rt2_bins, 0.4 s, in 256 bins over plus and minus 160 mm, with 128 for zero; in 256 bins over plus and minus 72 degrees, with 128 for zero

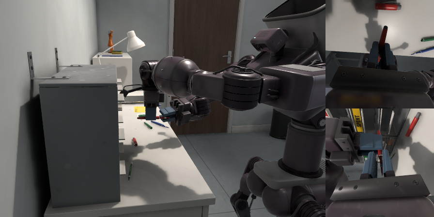R 732 58 112, 96 27 -10, -3 -26 -96, 16. L 786 67 113, 0 0 -100, -9 -100 0, 10. Camera 911 946 392, -18 -95 -27, -98 18 2

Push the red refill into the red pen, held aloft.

0 67 133 127 128 128 128 183 135 128 122 128 128 127 255
